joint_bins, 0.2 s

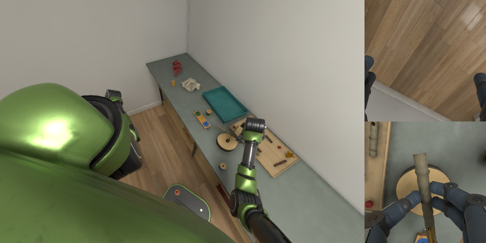R joints -16 18 98 -15 -83 -155, 592 -92 142, -7 3 -100, -98 18 7, 9, tips 0 -13 145, 12 13 146, -12 13 147. L joints 62 32 63 -38 -112 -71, 283 730 73, 0 0 -100, -100 0 0, 126, tips 0 75 145, 12 -74 147, -12 -74 147. Torso joints 662. Base. Camera 94 41 856, 48 30 -83, 53 -85 0

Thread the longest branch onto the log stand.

128 124 115 127 144 133 0 128 128 128 128 128 128 128 128 128 128 128 128 128 128 128 255 128 128 128 128 128 128 128 128 128 128 128 128 128
